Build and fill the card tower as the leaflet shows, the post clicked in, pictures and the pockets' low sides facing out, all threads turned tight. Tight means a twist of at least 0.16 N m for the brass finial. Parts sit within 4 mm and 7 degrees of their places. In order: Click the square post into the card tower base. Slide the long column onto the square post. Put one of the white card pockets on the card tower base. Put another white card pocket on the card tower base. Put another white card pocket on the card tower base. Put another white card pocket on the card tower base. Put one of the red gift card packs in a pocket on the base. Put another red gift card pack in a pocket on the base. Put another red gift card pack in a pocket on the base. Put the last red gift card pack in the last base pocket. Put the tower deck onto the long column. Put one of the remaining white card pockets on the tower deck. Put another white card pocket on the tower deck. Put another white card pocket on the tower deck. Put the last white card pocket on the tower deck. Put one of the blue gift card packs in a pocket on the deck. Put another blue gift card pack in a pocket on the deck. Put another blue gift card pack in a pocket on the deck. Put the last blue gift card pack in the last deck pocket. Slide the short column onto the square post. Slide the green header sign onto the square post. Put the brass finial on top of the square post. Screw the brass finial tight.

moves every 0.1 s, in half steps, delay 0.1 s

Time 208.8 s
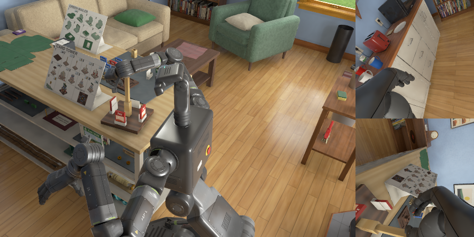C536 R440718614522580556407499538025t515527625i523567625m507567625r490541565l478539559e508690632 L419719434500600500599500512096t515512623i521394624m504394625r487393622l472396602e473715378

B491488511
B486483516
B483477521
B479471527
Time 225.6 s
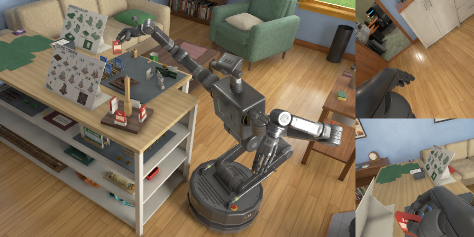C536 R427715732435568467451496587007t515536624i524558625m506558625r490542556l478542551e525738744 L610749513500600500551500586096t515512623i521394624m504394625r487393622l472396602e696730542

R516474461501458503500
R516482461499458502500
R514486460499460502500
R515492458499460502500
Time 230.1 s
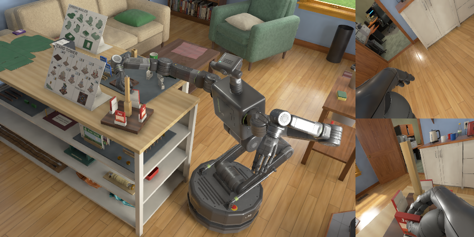C536 R454759662572560465465488407007t515536624i524558625m507558625r490543556l478542551e500745716 L610749513500600500551500586096t515512623i521394624m504394625r487393622l472396602e696730542

R497510501
R495506502502500501500
R498504499506500505500
R503504495510500507500
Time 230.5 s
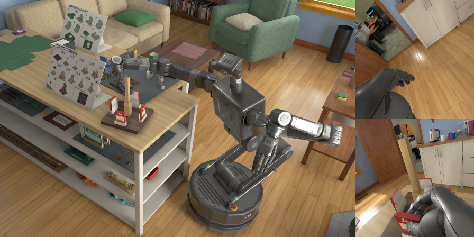C536 R453761662572561466465489407007t515536624i524558625m507558625r490543556l478542551e499746716 L610749513500600500551500586096t515512623i521394624m504394625r487393622l472396602e696730542

R508506493512500508500
R508508493510500507500
R507510494508500506500
R507512494507500503500
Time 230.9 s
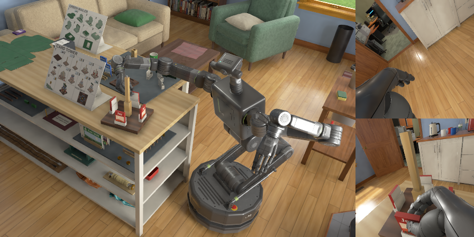C536 R454762661569566470466493406007t515536624i524558625m507558625r490543556l478542551e500745717 L610749513500600500551500586096t515512623i521394624m504394625r487393622l472396602e696730542

R506512496505500503500
R503512497504500502500
R503512499
R500514500
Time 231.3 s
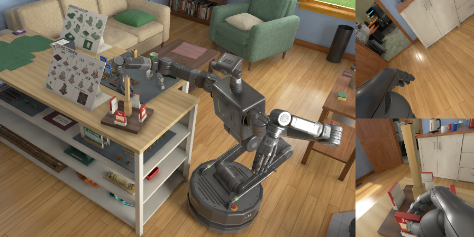C536 R455764661567569473466497406007t515536624i524558625m507558625r490543556l478542551e501745718 L610749513500600500551500586096t515512623i521394624m504394625r487393622l472396602e696730542

hold
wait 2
Rt501507498i499496499m500497499
Rt500501500i500499500m500499500
Rt500499500i500501500m500501500
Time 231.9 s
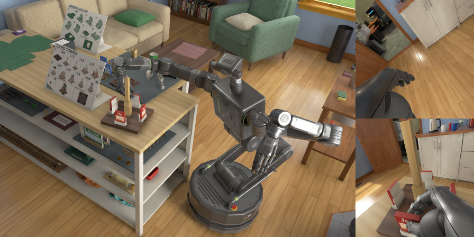C536 R455765661567569473466497406008t516535625i524558626m507558626r490543556l478542551e501746719 L610749513500600500551500586096t515512623i521394624m504394625r487393622l472396602e696730542

Rt500499500i500501500m500502500
Rt500498500i500502500m500502500
Rt500498500i500503500m500503500
Rt500495500i500505500m500505500r500499502l500499502
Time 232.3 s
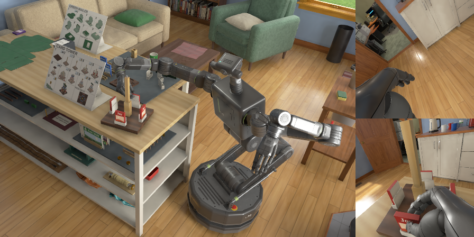C536 R455766661567569473466497406012t515533625i524560626m507561626r490543556l478542551e501746719 L610749513500600500551500586096t515512623i521394624m504394625r487393622l472396602e696730542

Rr500497504l500499503
Rr500498507l501498506
Rl501499504
Rr500500504l500500503
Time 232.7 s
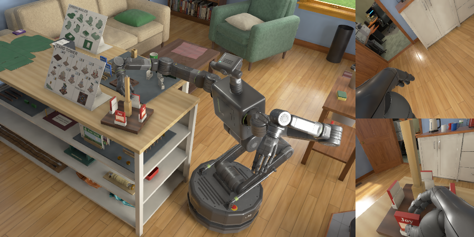C536 R455766661567569473466497406021t515529625i524565626m507565626r490540562l478540556e501746719 L610749513500600500551500586096t515512623i521394624m504394625r487393622l472396602e696730542

Rl500500502
R502496501r500500502
R502482501r500500502
R500466500l501500501
R501460498
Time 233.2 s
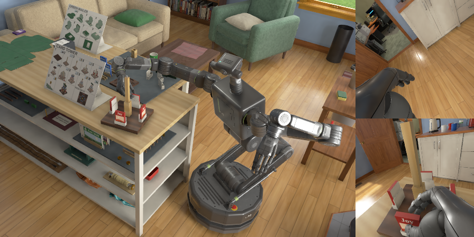C536 R455764661567569473466497406021t515529625i524565626m507565626r490540565l478540558e501745719 L610749513500600500551500586096t515512623i521394624m504394625r487393622l472396602e696730542

R501468498
R502484501l500499501
hold
hold
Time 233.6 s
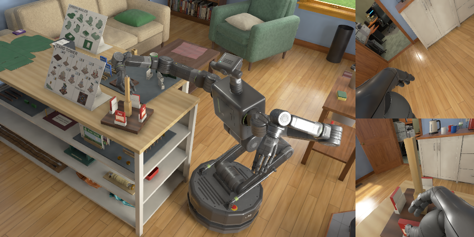C536 R455758661567569473466497406022t515529625i524565626m507565626r490540566l479539559e500743717 L610749513500600500551500586096t515512623i521394624m504394625r487393622l472396602e696730542

hold
R501500498
R503492499e498502495 L502494501e506486507
R504476502499500502500e499500488 L504480502499500502500e509464513
R505458504e501488483 L505462503e515440516
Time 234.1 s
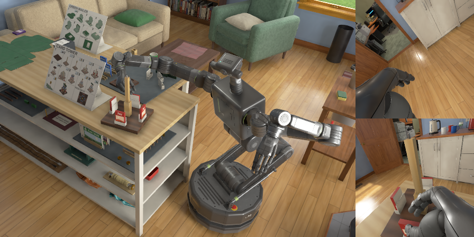C536 R455757660567569473466497406022t515529625i524565626m507565626r490540566l478539560e500743717 L610749513500600500552500586096t515512623i521394624m504394625r487393622l472396602e696729543

R504446502499500502500e501476474 L505450503e513428510
R503444499e499468469 L504446502e509426504
R501452498e501464470 L500450500e507434499
R500460500e504460473 L500460500e508442497
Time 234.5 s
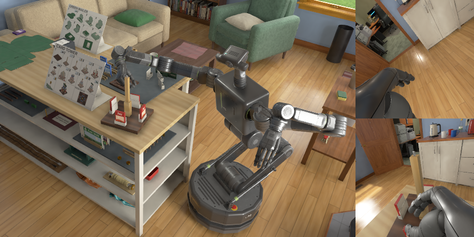C536 R455747661567569472466495406022t515528625i524565626m507565626r490540566l478539560e501739713 L611739513499600500551501586096t515512623i521394624m504394625r487393622l472396602e698716545

R500464500e504458473 L500464500e506446496
R500466500e503458475 L500466500e506448496
R500464500e504456473 L500464500e506446496
R500464500e504450471 L498462499e504444495
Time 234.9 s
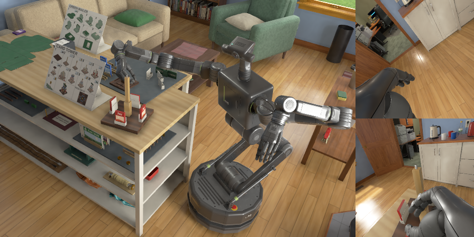C536 R455738661567569472466496406022t515528625i524565626m507565626r490540566l478539560e501731708 L610731513499600500551501586096t515512623i521394624m504394625r487393622l472396602e699704544

R500462500e505446469 L499462497e503444495
R499464497e504442467 L499462497e503444495
R499468497501500498500e504436467 L498464499e503444495
R499476497e507430470 L496472498e503444495
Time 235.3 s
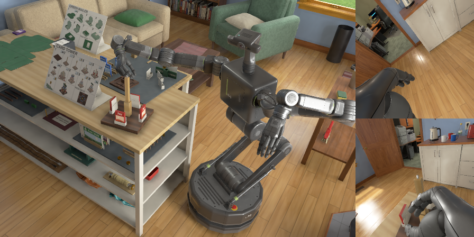C536 R455731661567569472466496406022t515528625i524565626m507565626r490540566l478539560e502721702 L610723513499600500551500586096t515512623i521394624m504394625r487393622l472396602e700693543

R498492499 L496490498501500498500e502462496
Le500482500
hold
hold
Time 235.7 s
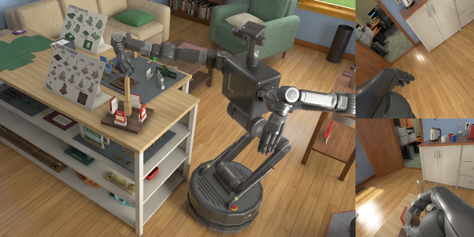C536 R455728661567569473466496406022t515528625i524565626m507565626r490540566l478539560e503713698 L610720513500600500551499586096t515512623i521394624m504394625r487393622l472396602e700685542

hold
L502500501
B499499497
B493495486
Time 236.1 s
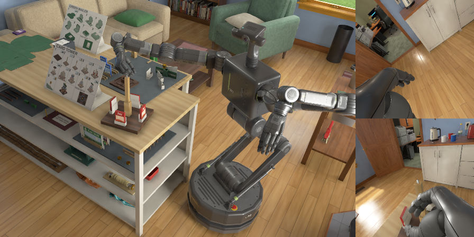C536 R455728661567569473466496406022t515528625i524565626m507565626r490540566l478539560e503713698 L610719513500600500551500586096t515512623i521394624m504394625r487393622l472396602e700686542

B484488470
R502500505500500500500 B474481452
B468476440
B464474433
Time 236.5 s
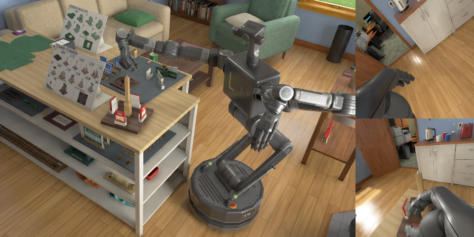C536 R460728679565569468459497409022t515529625i524565626m507565626r490540566l478539560e511712713 L603719520500600501558499582096t515512623i521394624m504394625r487393622l472396602e695686543

B464474432
B466477437
B473481449
B481487465
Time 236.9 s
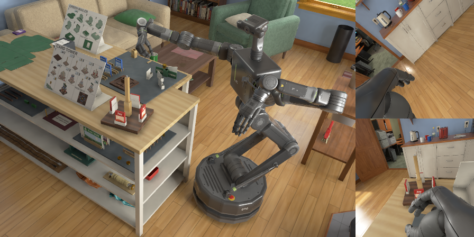C536 R478728725558569456442496418022t515528625i524565626m507565626r490540566l478539560e535712748 L589719542500600500572500569096t515512623i521394624m504394625r487393622l472396602e684685546

B491493482
hold
hold
hold
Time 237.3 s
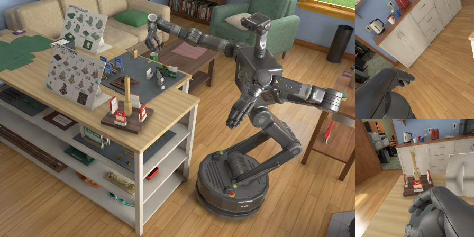C536 R487728740554569452437496423022t515528625i524565626m507565626r490540566l478539560e545712759 L585719550500600500577500564096t515512623i521394624m504394625r487393622l472396602e680685548

hold
hold
hold
hold
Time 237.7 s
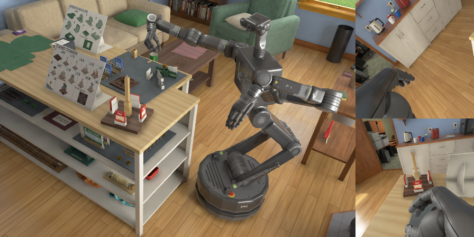C536 R487728739555569452437497422022t515528625i524565626m507565626r490540566l478539560e544712759 L585719549500600500577500564096t515512623i521394624m504394625r487393622l472396602e680685547

R494508499502506501500t500497500i500503500m499503500
R486514498502512501500t500491500i500509500m499509500
R477524498503522503500t500488500i500512500m500512500
R469530497503528503500
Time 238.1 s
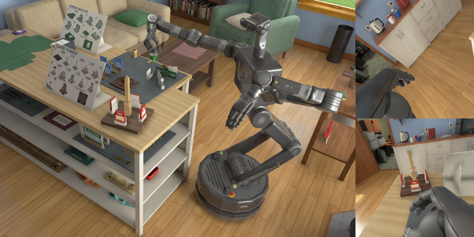C536 R485729739552569450433497426033t515523625i524571626m506571626r490540566l478539560e545714760 L585719549500600500577500564096t515512623i521394624m504394625r487393622l472396602e680685547

R464536497505534504500
R459538494505538503500
R456540495507540503500
R456540495507540503500
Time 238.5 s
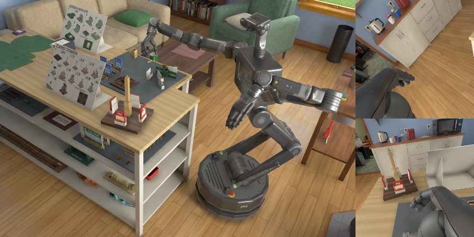C536 R478735738540572443420498441046t515516625i524577626m507578626r490540566l478539560e549723766 L585719549500600500577500564096t515512623i521394624m504394625r487393622l472396602e680685547

R457540493507540503500
R457542493507540503500
R455542493507540503500
R455542493507540503500
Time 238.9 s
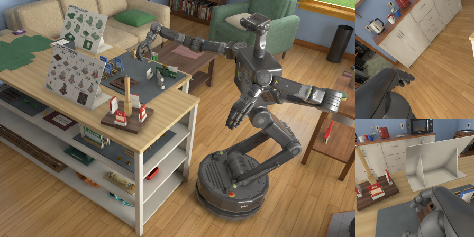C536 R468744737520576438405498467047t515516625i524578626m507578626r490540566l478539560e554730770 L585719549500600500577500564096t515512623i521394624m504394625r487393622l472396602e680685547

R458540492506540501500
R458542492506540501500e509510509
R456540491507540499500e504506502
R455542493509540500500
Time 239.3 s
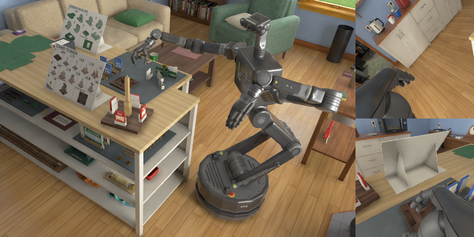C536 R458752735503579439400499494047t515516625i524578626m507578626r490540566l478539560e556734772 L585719549500600500577500564096t515512623i521394624m504394625r487393622l472396602e680685547

R456542491509538500500
R456542491507540499500
R457540489507540499500
R454540490507540499500
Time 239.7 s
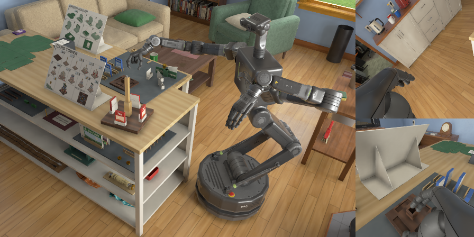C536 R450759734490582444402499517047t515516625i524578626m507578626r490540566l478539560e555735770 L585719549500600500577500564096t515512623i521394624m504394625r487393622l472396602e680685547

R454540490508540497500
R454540490506540496500
R458536492506536496500
R464534492505532498500
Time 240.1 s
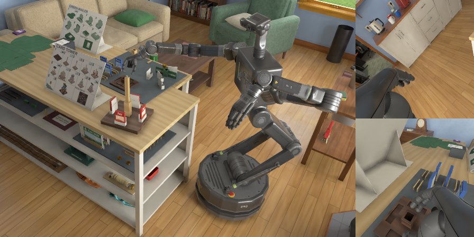C536 R439768732476585453411500546047t515516625i524578626m507578626r490540566l478539560e550736762 L585719549500600500577500564096t515512623i521394624m504394625r487393622l472396602e680685547

R473526496503526497500
R482518496503518499500
R489508499
hold
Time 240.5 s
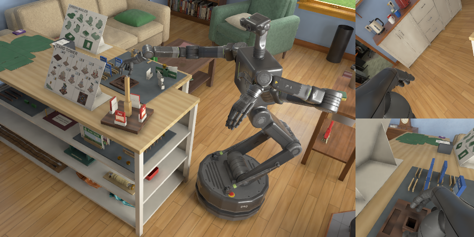C536 R434772731470586459419500559047t515516625i524578626m507578626r490540566l478539560e546737754 L585719549500600500577500564096t515512623i521394624m504394625r487393622l472396602e680685547

hold
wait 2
Re498514490
Re499526482
Re498532475
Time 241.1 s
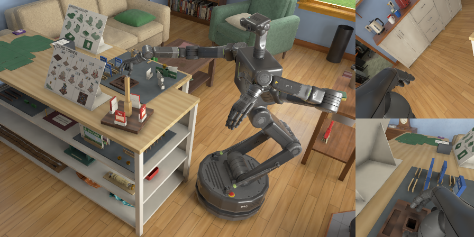C536 R434772731470586460419499559047t515516625i524578626m507578626r490540566l478539560e545737753 L585719549500600500577500564096t515512623i521394624m504394625r487393622l472396602e680685547

Re498530475
Re497526472
Re497526472
R500502500500502500500e497522468
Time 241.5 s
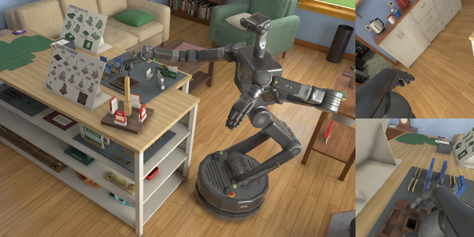C536 R434772731470586460419500559047t515516625i524578626m507578626r490540566l478539560e545744748 L585719549500600500577500564096t515512623i521394624m504394625r487393622l472396602e680685547

Re496522465
Re497520463
Re497518463
Re495516463
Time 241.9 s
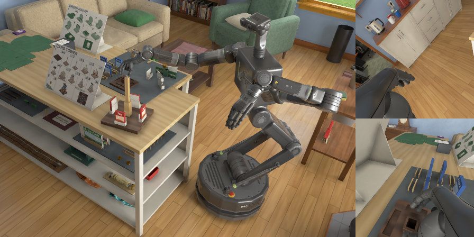C536 R434772731470586460420500560047t515516625i524578626m507578626r490540566l478539560e545748742 L585719549500600500577500564096t515512623i521394624m504394625r487393622l472396602e680685547

R500502500
Re497504483
hold
hold
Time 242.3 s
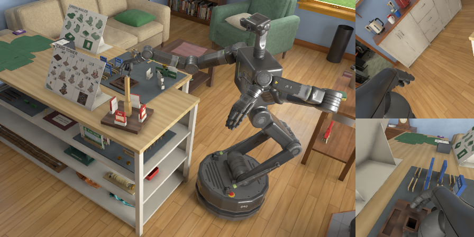C536 R434772731470586460420500560047t515516625i524578626m507578626r490540566l478539560e545750736 L585719549500600500577500564096t515512623i521394624m504394625r487393622l472396602e680685547

hold
hold
R499512502
R501522503501498498500
R501534503
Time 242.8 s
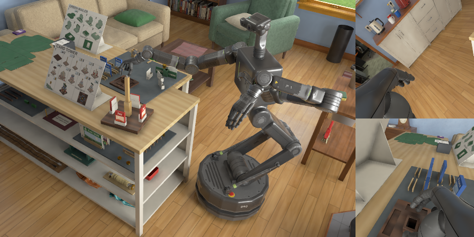C536 R433773731470586460420500560047t515516625i524578626m507578626r490540566l478539560e545750736 L585719549500600500577500564096t515512623i521394624m504394625r487393622l472396602e680685547

R500536500
R500534500
R500526500
R500514500
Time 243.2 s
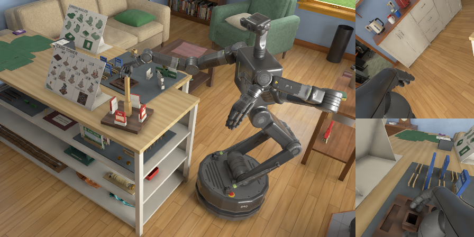C536 R434779731471587460419500559047t515516625i524578626m507578626r490540566l478539560e545752735 L585719549500600500577500564096t515512623i521394624m504394625r487393622l472396602e680685547

hold
hold
Rt500505500i500496500m500496500
Rt500507500i500493500m500494500
